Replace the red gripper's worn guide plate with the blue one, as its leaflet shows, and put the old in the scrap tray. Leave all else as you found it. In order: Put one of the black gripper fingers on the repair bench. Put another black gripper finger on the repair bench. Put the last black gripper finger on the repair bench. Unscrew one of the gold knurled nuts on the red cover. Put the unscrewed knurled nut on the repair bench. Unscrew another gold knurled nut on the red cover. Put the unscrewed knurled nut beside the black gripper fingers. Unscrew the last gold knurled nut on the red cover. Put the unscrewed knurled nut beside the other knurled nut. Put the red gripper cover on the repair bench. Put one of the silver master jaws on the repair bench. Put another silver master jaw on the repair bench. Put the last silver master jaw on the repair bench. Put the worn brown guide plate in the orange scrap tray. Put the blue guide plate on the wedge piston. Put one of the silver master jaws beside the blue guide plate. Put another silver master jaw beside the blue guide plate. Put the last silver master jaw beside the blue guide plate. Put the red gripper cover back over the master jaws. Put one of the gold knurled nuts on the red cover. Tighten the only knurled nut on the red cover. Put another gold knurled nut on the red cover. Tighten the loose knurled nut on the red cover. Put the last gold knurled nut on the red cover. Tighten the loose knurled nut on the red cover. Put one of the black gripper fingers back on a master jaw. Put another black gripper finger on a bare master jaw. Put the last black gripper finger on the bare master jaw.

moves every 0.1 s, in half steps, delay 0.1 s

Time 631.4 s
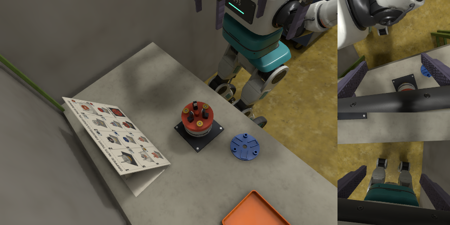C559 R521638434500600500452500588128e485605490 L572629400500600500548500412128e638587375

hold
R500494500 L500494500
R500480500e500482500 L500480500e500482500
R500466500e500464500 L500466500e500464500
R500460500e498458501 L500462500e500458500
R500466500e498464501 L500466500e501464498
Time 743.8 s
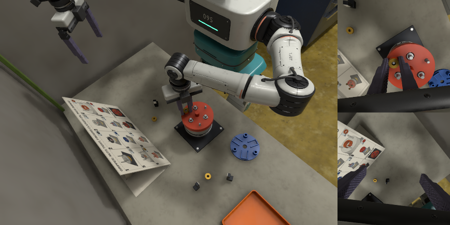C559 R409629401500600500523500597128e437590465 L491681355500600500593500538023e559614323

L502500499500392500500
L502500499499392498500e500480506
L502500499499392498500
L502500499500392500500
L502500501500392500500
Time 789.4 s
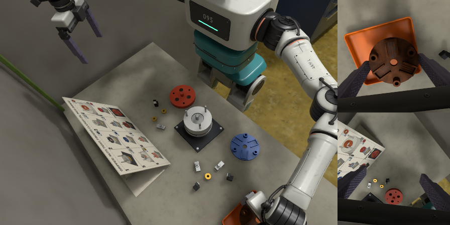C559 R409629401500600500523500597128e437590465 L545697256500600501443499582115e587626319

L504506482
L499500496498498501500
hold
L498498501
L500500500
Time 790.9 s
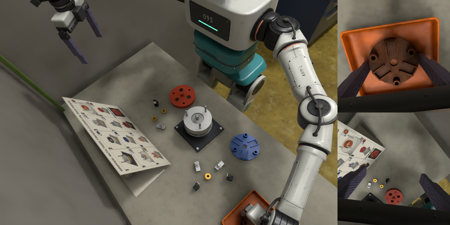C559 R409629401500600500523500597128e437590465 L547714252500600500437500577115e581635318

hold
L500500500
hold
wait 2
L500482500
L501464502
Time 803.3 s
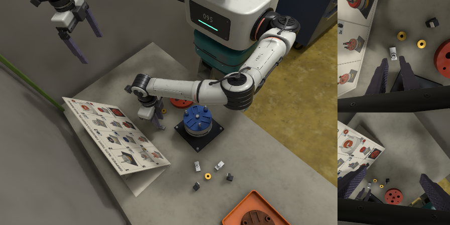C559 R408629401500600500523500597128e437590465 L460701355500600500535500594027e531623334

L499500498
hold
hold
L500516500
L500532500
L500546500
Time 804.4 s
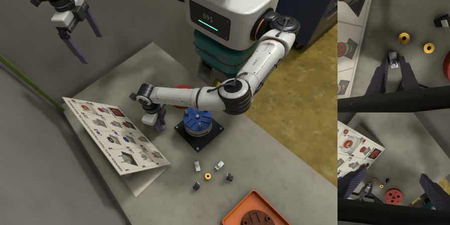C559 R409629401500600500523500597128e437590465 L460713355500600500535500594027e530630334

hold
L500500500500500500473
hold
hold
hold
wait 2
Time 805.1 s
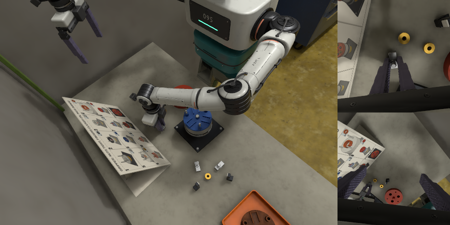C559 R409629401500600500523500597128e437590465 L460714355500600500535500594017e530630334

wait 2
L500482500
L502460499
L506434498
L514414498
L528404495
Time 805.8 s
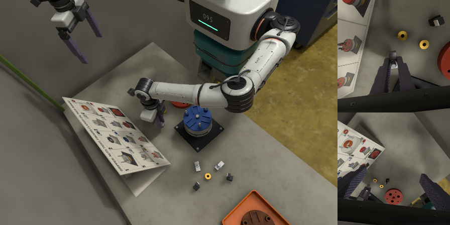C559 R408629401500600500523500597128e437590465 L461703354500600500535501594017e532626333

L542404493
L558412491
L570424490e564456477
L582438488
L591448486
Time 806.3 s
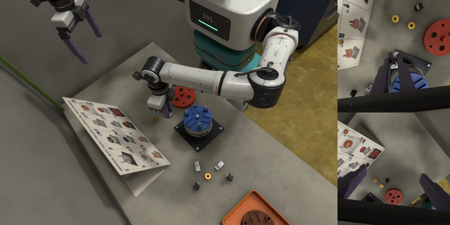C559 R408629401500600500523500597128e437590465 L473681352499600499535501594017e545613328

L599462484
L604476485
L602492485
L591506486
L566524491
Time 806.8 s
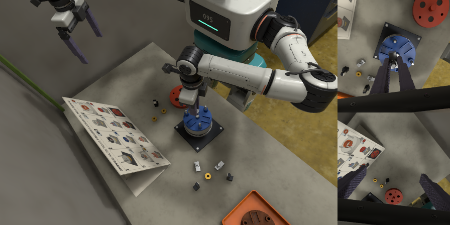C559 R409629401500600500523500597128e437590465 L503672348499600499535501594017e571611322

L536538495501502498500
L514542498e514514496
L504538499e506506498
L502522499e501508498
Le501506498
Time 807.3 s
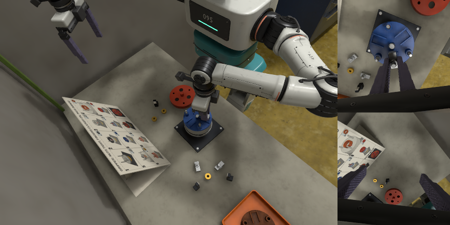C559 R408629401500600500523500597128e437590465 L510681347500600500536500593017e580615320

hold
hold
hold
L500504500
L499508498500498500500
L499510498
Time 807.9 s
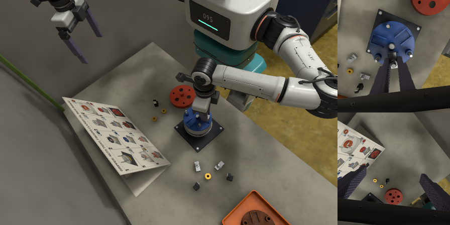C559 R409629401500600500523500597128e437590465 L510682347500600500536500593017e580616320

L500510500
L501508502
hold
L501504504
L502504506
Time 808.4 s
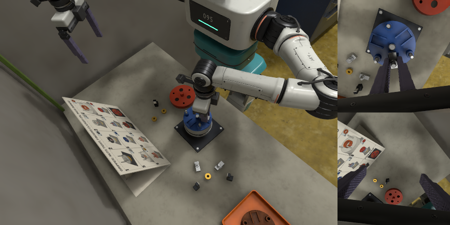C559 R409629402500600500523500597128e437590465 L510684347500600499535501594017e580617320

L501506504
L499504498
L499504498
L499508498
hold
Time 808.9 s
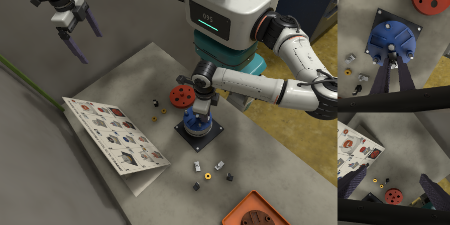C559 R409629401500600500523500597128e437590465 L510685347500600500535500594017e580617319

hold
L500502500500500500515
L500502500500500500510
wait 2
L498498501
L500484500
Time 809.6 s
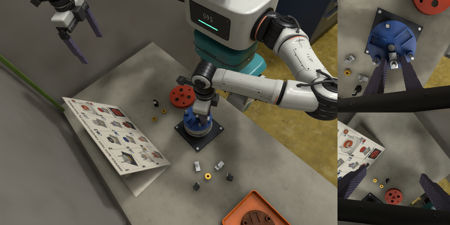C559 R409629401500600500523500597128e437590465 L510686347500600500535500594032e580618319

L500468500
L499456496500504500500
L497454490500510500500
L490466472500520500500
L483482453500530500500
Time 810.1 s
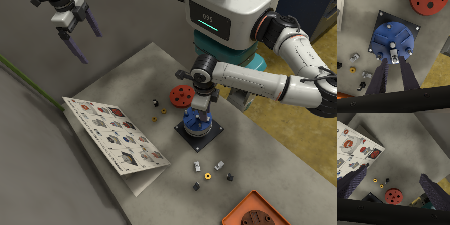C559 R409629401500600500523500597128e437590465 L510677346500600500539500592027e580615320

L482498443500534500500e498502501
L482508441500534500500
L480512441500534500500
L481518443498534501500
L483524445498534501500
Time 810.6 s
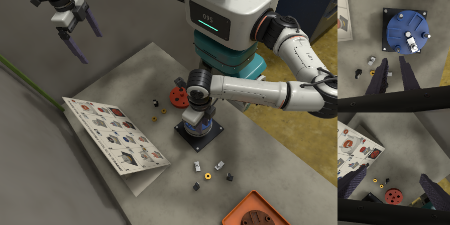C559 R409629401500600500523500597128e437590465 L505676331500600501565499576027e579616320

L483526445498534501500
L484532448500534500500
L483536451498534501500
L486542456498534501500
L487546460498536501500
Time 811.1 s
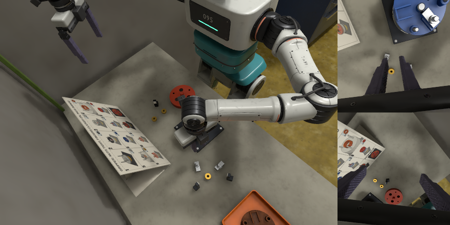C559 R409629401500600500523500597128e437590465 L501684316500600500586499551027e575621319

L489550468498536501500
L491554475501532502500
L496548486501528502500e498514499
L498538494498522501500
L499520498
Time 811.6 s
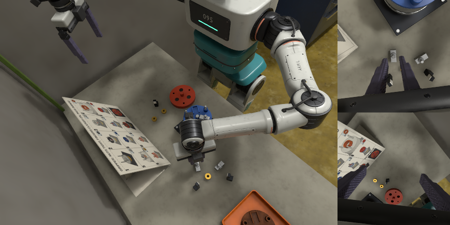C559 R409629401500600500523500597128e437590465 L498698308500600501598500521027e573626318

L500506500500502500500
L500500500
hold
L500502500
L500516500
L500532500
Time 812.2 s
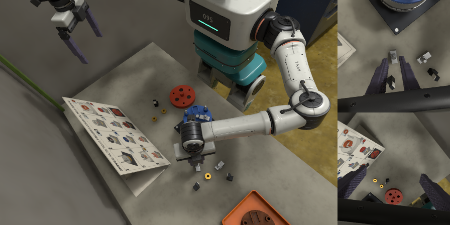C559 R409629401500600500523500597128e437590465 L498701308500600500599500516027e572627318

L500544500
L500548500
L500540500
L500528500
hold
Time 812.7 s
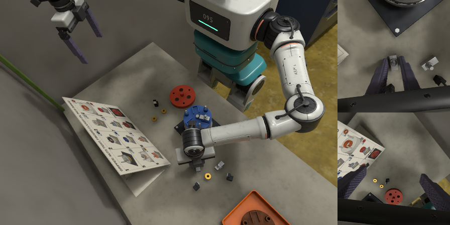C559 R409629401500600500523500597128e437590465 L498713308500600500599500517027e571632318

L500504500
hold
L501500502500500500473
hold
hold
hold
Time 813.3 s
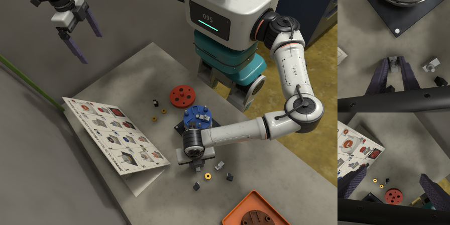C559 R409629401500600500523500597128e437590465 L498714308500600500599500516027e571633318

hold
hold
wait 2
L499482498
L500462500
L500434506
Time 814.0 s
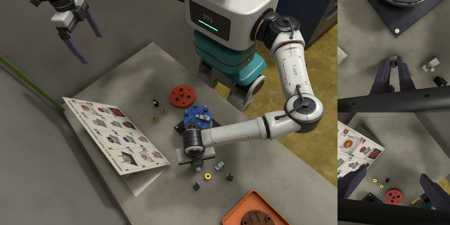C559 R409629401500600500523500597128e437590465 L498712308500600500599500517017e571632318

L500412515
L501404529e505458503
L503404541e505456505
L505412557e503462505
L505424571e503468505
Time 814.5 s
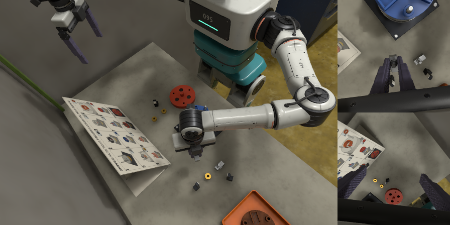C559 R409629401500600500523500597128e437590465 L498692313500600500599500516017e574623319

L506436583e495472505
L506450592e491472506
L506464598
L507476602
L507490602
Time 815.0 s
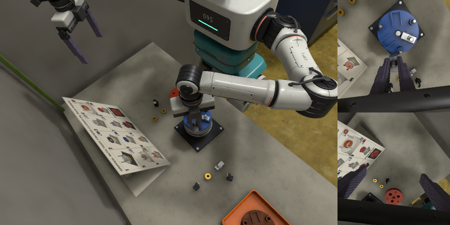C559 R409629401500600500523500597128e437590465 L499674335500600499599500517017e572614320

L507506594
L503524565502502499500
L502536537
L502542514
L499538504e498508499
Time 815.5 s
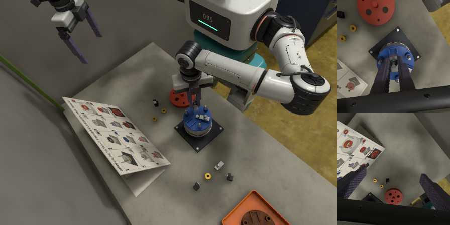C559 R408629402500600500523500597128e437590465 L501676358500600500599500516017e566613321

L500522500e500502500
hold
hold
hold
L500502500
L501506502500498500500
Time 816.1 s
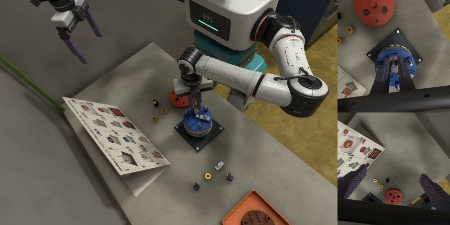C559 R409629401500600500523500597128e437590465 L501682359500600500599500516017e566615321

L502510501
L502510499
L500508500
L496504501
L496504499
